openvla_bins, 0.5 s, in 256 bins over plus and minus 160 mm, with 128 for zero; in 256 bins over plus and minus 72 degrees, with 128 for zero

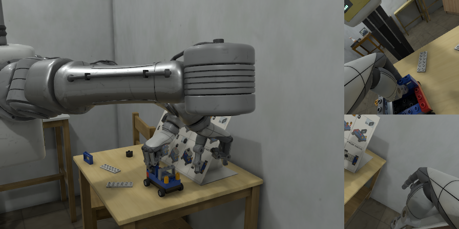R 111 141 938, -4 94 33, 88 -12 45, 56, tips 11 2 134, 16 100 136, 7 47 80, -11 43 71. L -72 200 1208, -4 98 21, 79 -10 61, 0, tips 17 -42 133, 18 -54 135, 7 -49 68, -11 -46 60. Base. Camera 566, 0 -97 -25

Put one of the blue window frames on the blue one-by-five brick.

128 128 128 128 128 128 136 128 128 128 128 128 128 128 128 128 128 128 128 129 117 126 128 128 128 0 128 128 128 128 128 128 128 128 128 128 128 128 128 128 128
